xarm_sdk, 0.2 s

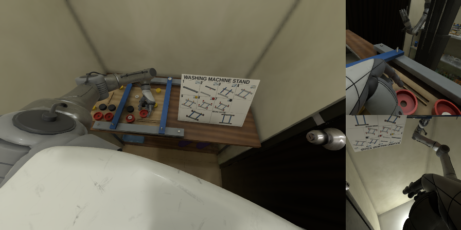R 81 -290 192, 44 -35 82, 52 85 9, 104, tips 9 -10 133, 25 112 135, 7 113 135, -11 113 131. L 452 375 37, -65 19 -74, 28 96 0, 44, tips 12 -10 134, 16 -92 135, 7 -47 80, -11 -43 71. Base. Camera 116 27 718, 49 20 -85, 38 -93 0
right.set_servo_cartesian([80.6, -290.1, 192.1, 6.0, 34.1, -27.7])
right.set_gripper_position(850)
right.move_thumb(8.7, -10.1, 133.0)
right.move_index(24.9, 112.4, 134.9)
right.move_middle(6.5, 112.8, 135.3)
right.move_ring(-11.4, 113.2, 131.3)
left.set_servo_cartesian([452.4, 375.0, 37.2, 179.6, -42.6, 164.2])
left.set_gripper_position(357)
left.move_thumb(11.9, -9.7, 133.7)
left.move_index(15.7, -92.1, 135.4)
left.move_middle(7.0, -46.9, 79.6)
left.move_ring(-10.6, -43.4, 70.5)
base.move(0.0, 0.0, 0.0)

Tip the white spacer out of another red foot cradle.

right.set_servo_cartesian([80.5, -290.1, 192.1, 6.1, 34.0, -27.7])
right.move_thumb(8.8, -9.9, 133.1)
right.move_index(24.9, 112.2, 134.9)
right.move_middle(6.5, 112.7, 135.4)
right.move_ring(-11.4, 113.0, 131.4)
left.set_servo_cartesian([443.0, 387.4, 56.6, 179.8, -42.7, 166.6])
left.set_gripper_position(356)
left.move_thumb(11.6, -9.7, 133.8)
left.move_index(15.7, -92.4, 135.4)
left.move_middle(7.0, -47.0, 79.7)
left.move_ring(-10.6, -43.3, 70.3)
